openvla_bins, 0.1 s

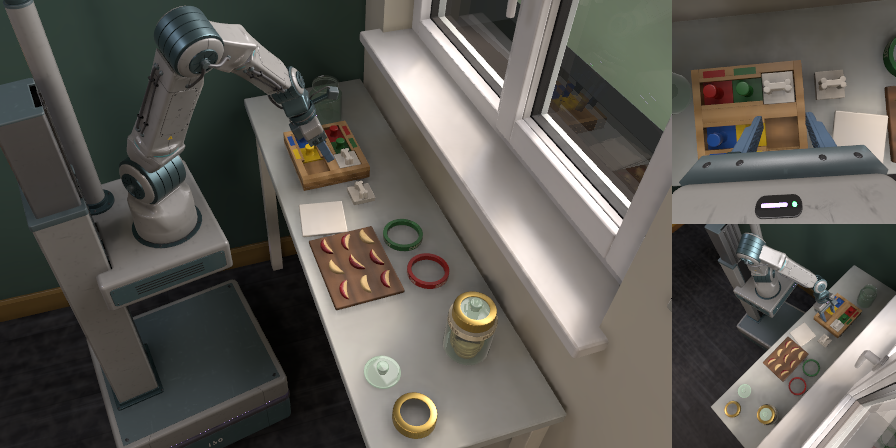R -28 -191 1571, 39 56 73, 30 67 -67, 61. Base. Camera 1079, -1 -70 -71

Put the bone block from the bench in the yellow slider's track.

139 137 118 128 128 128 141 128 128 128
